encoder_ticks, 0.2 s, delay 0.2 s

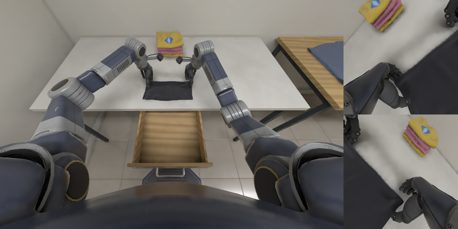R joints 7 59 -34 56 26 -84 9, 641 -110 827, -24 -5 -97, 95 20 -24, 63, tips 15 8 124, 21 85 125, 4 86 125, -12 86 121, -27 88 109. L joints 21 76 -77 55 63 -77 29, 626 137 828, -34 3 -94, -94 6 34, 63, tips 15 -8 125, 21 -86 125, 4 -86 125, -12 -86 121, -28 -89 109. Torso joints 502. Base. Head 0 60. Camera 101 0 1346, 50 0 -87, 0 -100 0
2129,2715,1662,2685,2344,1089,2156,63,15,8,124,21,85,125,4,86,125,-12,86,121,-27,88,109,2281,2914,1169,2671,2763,1169,2380,63,15,-8,125,21,-86,125,4,-86,125,-12,-86,121,-28,-89,109,502,0,0,2048,2047,2731

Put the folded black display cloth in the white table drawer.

2144,2728,1655,2713,2365,1082,2138,63,15,7,124,21,85,125,4,86,125,-12,86,121,-27,88,109,2292,2930,1182,2693,2762,1172,2364,63,15,-8,125,21,-86,125,4,-86,125,-12,-86,121,-28,-89,110,502,0,0,2048,2048,2730
